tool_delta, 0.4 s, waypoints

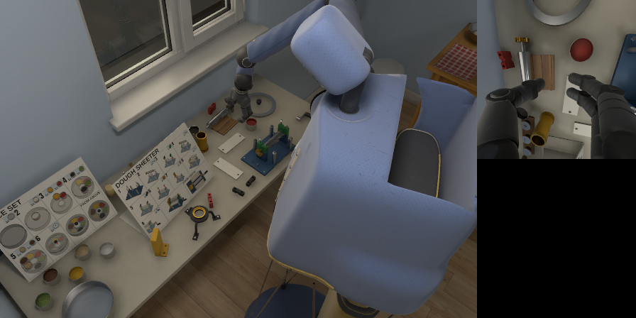R -4 1397 1458, -12 98 18, 74 21 -64, 41, tips 0 -33 177, 15 31 178, -15 31 178. Base. Camera 1523, 0 77 64, 100 0 0

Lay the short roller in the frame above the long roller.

R488399548488492492501t500500499i500501500m500500500 B500500500
